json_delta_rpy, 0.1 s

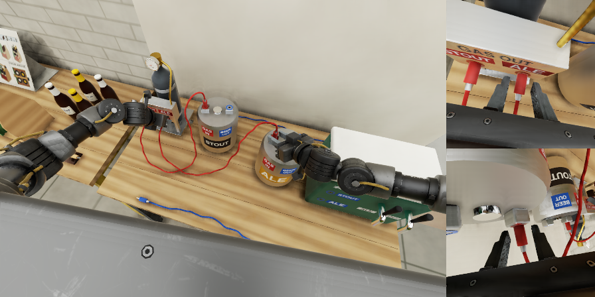R 547 -101 1004, 70 49 -51, -57 82 1, 37. L 619 360 902, 56 -10 -82, -13 -99 3, 36. Base. Camera 117 12 1599, 50 9 -86, 18 -98 0

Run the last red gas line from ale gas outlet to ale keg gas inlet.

{"right": {"grip": 0.35}, "left": {"grip": 0.34}}
